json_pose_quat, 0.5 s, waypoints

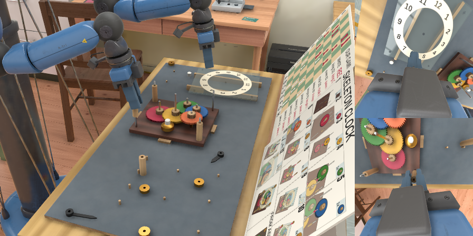R 421 -119 110, 25 4 -97, 17 -99 0, 16. L 546 216 90, 18 0 -98, 33 -94 6, 0. Base. Camera 822 -965 685, -26 79 -56, 95 31 0
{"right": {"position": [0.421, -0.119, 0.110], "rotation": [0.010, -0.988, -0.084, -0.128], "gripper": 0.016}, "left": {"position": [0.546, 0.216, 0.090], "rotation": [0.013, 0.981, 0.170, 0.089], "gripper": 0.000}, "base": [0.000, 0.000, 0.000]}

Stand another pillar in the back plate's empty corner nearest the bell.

{"right": {"position": [0.421, -0.120, 0.071], "rotation": [0.010, -0.988, -0.084, -0.129], "gripper": 0.000}}
